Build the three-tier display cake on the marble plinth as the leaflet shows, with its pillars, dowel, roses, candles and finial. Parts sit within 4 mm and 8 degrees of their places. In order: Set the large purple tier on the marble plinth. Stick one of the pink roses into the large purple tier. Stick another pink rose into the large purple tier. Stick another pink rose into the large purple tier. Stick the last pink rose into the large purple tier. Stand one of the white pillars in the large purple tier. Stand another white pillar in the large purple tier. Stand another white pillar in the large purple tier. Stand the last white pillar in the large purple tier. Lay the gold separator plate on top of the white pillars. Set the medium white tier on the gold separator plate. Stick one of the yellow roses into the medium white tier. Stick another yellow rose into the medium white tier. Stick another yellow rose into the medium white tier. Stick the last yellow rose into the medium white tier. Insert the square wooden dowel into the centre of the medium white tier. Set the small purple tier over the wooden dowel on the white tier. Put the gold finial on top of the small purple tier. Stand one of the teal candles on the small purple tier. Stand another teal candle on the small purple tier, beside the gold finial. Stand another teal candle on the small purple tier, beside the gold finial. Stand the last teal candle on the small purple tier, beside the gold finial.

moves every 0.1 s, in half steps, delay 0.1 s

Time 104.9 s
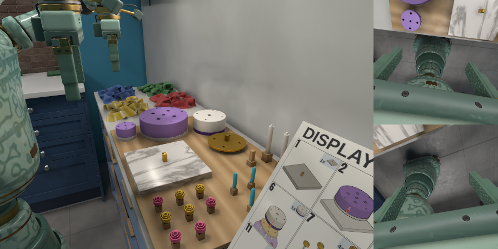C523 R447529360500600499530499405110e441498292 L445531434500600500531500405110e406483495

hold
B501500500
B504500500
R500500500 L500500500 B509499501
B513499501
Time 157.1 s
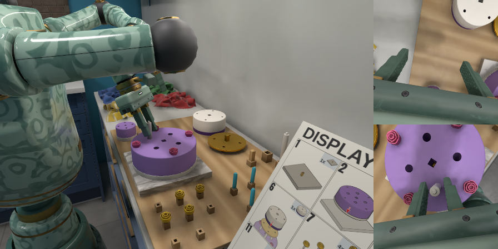C523 R472575410537592485463500407028e491510360 L473560482531594514540500409091e412492530

R498440500
R519438497500498500500
R552454495
R581470492500496502503e502486443
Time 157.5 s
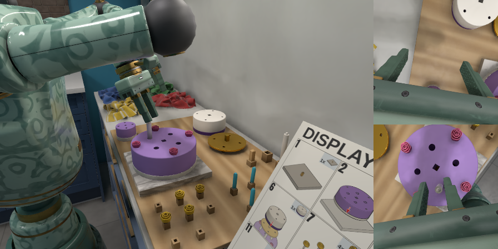C523 R475563410538592486464500407028e491502358 L473560482531594514540500409091e412492530

R597478488500494502500
R606484488500492500503
R608488488500492498500
R608494488500490498503
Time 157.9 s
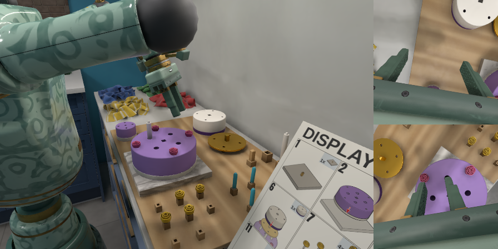C523 R496559408537592487468500405032e491499346 L473560482531594514540500409091e412492530

R610498489500490498500
R612500489500490498500
R608502488500488498500e502520486
R607506490500488498505
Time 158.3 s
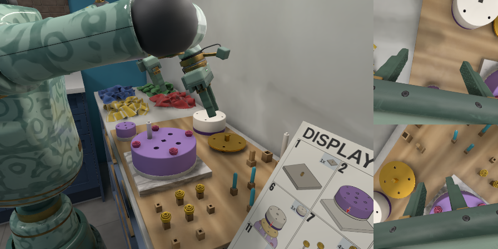C523 R519559405538592490475499403035e490500340 L473560482531594514540500409091e412492530

R609510490500488498500
R607512490500488498500
R607516490500490498500
R603518489500492498500
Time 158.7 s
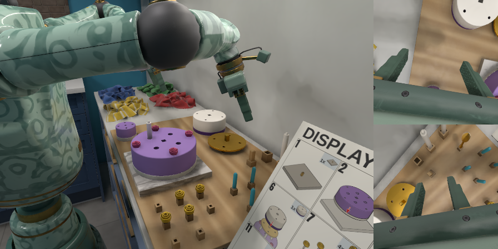C523 R546562402538592493484499401040e492505343 L473560482531594514540500409091e412492530

R597522490500492498500
R584522494
R568522495500496498500
R547518498
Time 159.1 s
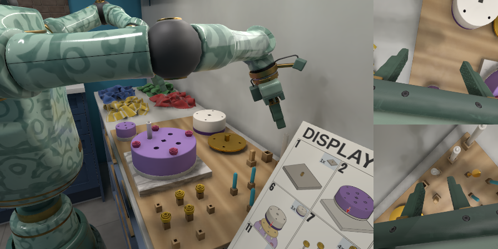C523 R562567401537593495488499401040e492510350 L473560482531594514540500409091e412492530

R529512499
R512508500
hold
R500500500500500498500
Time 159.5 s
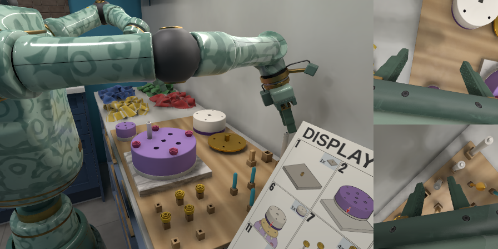C523 R568569400538592495489499401040e492513356 L473560482531594514540500409091e412492530

hold
hold
R500514502
R500528502
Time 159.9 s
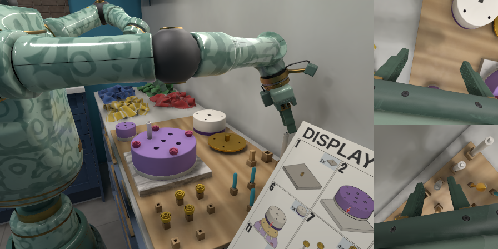C523 R568570400539592495489499401040e492513356 L473560482531594514540500409091e412492530

R498536502
R498538500
R498536500
R500530500
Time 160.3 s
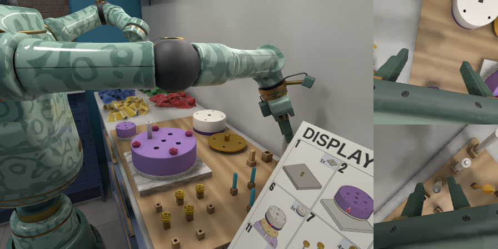C523 R568578400538592495489499401040e492517357 L473560482531594514540500409091e412492530

R500520500
R498512500
R498504500
hold
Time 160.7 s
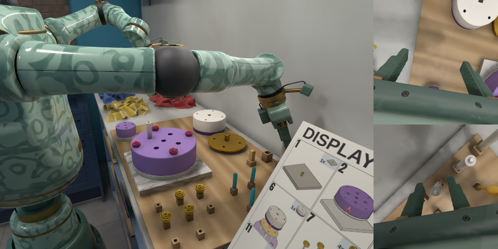C523 R568582400538592495489499401040e492520357 L473560482531594514540500409091e412492530

hold
R500498498500500500460
hold
hold
